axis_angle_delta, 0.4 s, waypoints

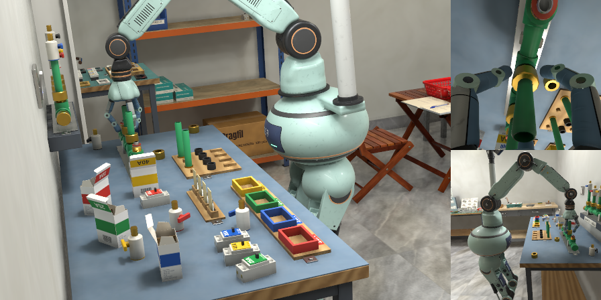R 549 -48 101, 1 0 -100, -95 30 -1, 46, tips 0 -30 146, 27 16 147, -27 16 146. Base. Camera 714 1767 574, -24 -92 -30, -96 27 -8

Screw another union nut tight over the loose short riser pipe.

position: 0.0 0.0 0.0; rotation: -0.07 -0.18 -0.98 0.2; gripper: 3.5; thumb: 0.0 0.5 0.0; index: -0.5 -0.3 0.0; middle: 0.4 -0.2 0.0
